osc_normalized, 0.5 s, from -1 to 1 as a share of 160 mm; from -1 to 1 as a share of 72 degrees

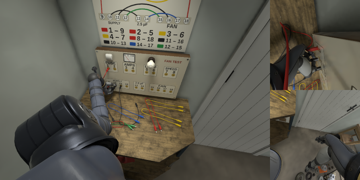R 357 -196 161, -13 -5 -99, 99 10 -14, 96, tips 15 -12 123, 21 106 124, 4 106 125, -13 107 122, -28 104 102. L 416 647 93, 88 -20 -42, 33 -36 87, 0, tips 11 -37 104, 18 -58 107, 6 -45 63, -10 -43 56, -22 -42 51. Base. Head 49 46. Camera 98 56 729, 46 53 -71, 76 -65 0

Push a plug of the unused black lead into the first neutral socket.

[0.000, 0.000, 0.000, 0.000, 0.000, 0.000, -1.00, 0.000, 0.000, 0.000, 0.000, 0.000, 0.000, 0.000, 0.000, 0.000, 0.000, 0.000, 0.000, 0.000, 0.000, 0.000, -0.046, -0.035, -0.009, 0.000, 0.000, 0.000, 1.00, -0.001, 0.010, 0.011, -0.001, -0.002, 0.007, 0.000, 0.000, 0.000, 0.001, -0.004, 0.006, 0.000, 0.000, 0.000, 0.001, 0.000, -0.001, 0.000, 0.000]
